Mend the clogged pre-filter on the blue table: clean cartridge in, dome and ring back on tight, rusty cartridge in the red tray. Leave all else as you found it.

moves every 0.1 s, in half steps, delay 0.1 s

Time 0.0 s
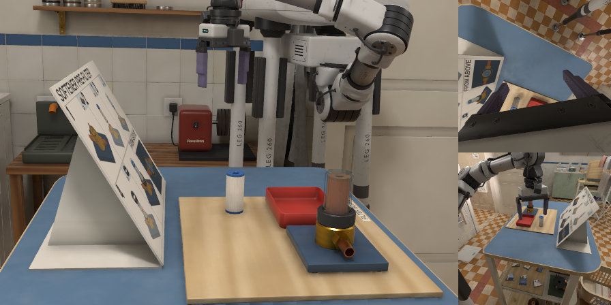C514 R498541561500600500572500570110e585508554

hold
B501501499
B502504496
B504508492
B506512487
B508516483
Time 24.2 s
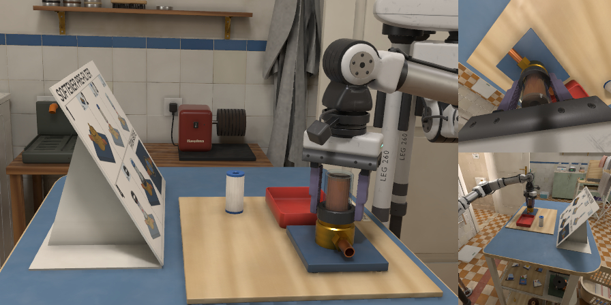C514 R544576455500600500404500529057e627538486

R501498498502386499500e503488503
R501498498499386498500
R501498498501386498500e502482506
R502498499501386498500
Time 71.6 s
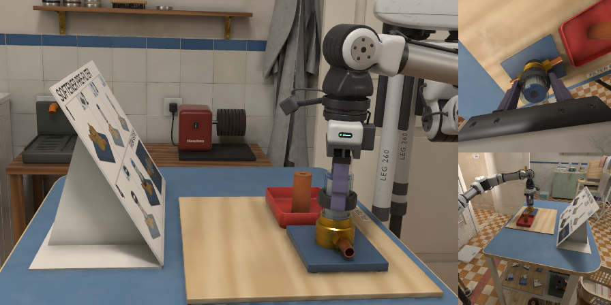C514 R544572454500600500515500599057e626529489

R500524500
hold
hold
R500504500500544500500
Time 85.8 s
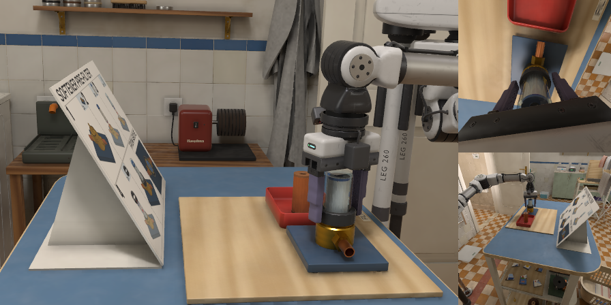C514 R544577454500600500582500558068e627526490

R500500500502388499500e498482507
R500500500500414500500
R500498500500456500500
R500500500
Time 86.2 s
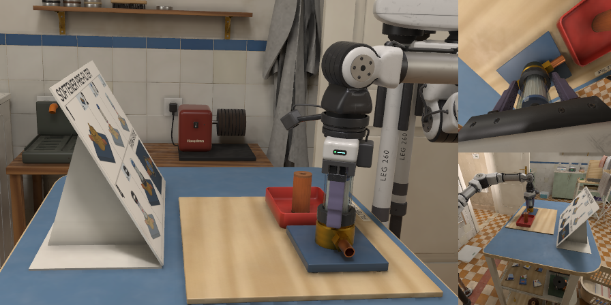C514 R544577454500600500520500598068e627524491

hold
hold
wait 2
R500502500
hold
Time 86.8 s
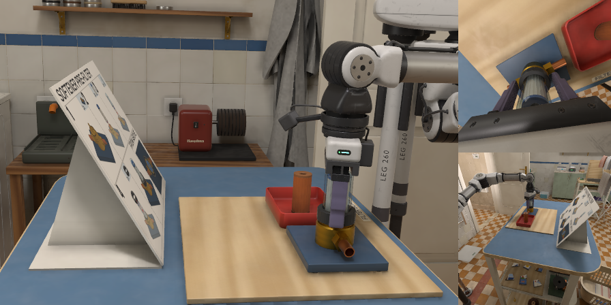C514 R544577454500600500515500599068e627524491

hold
hold
R500500500500500500460
R500500500500500500460
R500500500500500500460
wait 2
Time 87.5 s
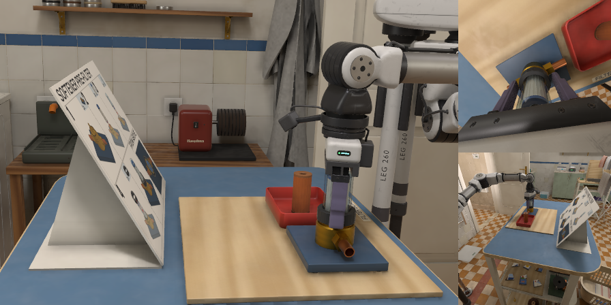C514 R544578454500600500515500599068e627524491

R500500500500500500460
R500500500500500500490
R500500500500500500490
R500500500500524500490
R500500500500566500500
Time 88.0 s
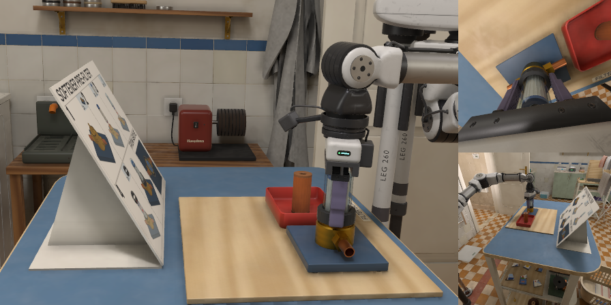C514 R544578454500600500515500599057e627524491

R500500500498596501500e500514494
R500500500498606501500
R500500500499606502500e505514495
R499500498499606502500
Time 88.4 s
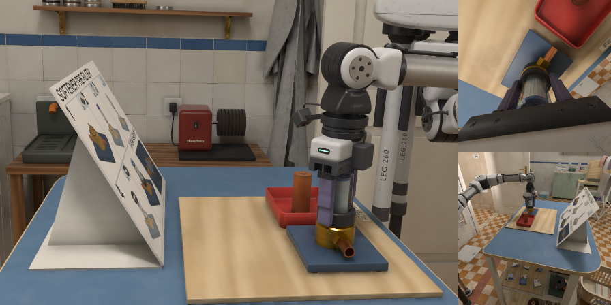C514 R544578455500600501561499579057e627527489

R499500498499606502500e503516495
R499500498497608503500
R498500499497608505500e505514495
R498500499499608504500
